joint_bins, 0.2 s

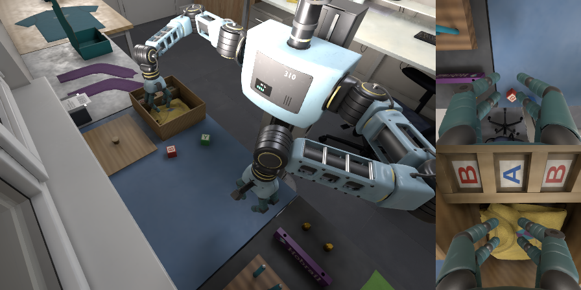R joints 102 112 -110 126 -90 82 21, 301 -412 55, 2 17 -99, -99 11 0, 29, tips 19 -23 131, 19 23 131, -19 23 131, -19 -23 131. L joints 99 51 -90 117 -82 93 -32, 411 162 156, 0 0 -100, -15 -99 0, 26, tips 19 21 131, 19 -21 131, -19 -21 131, -19 21 131. Torso joints 599. Base. Camera 690 259 716, -48 -41 -78, -69 73 4

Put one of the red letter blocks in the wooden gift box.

129 129 135 132 127 134 132 68 128 128 128 128 128 128 128 128 128 128 128 128 128 128 128 128 128 128 128 59 128 128 128 128 128 128 128 128 128 128 128 128 128 128 128 128
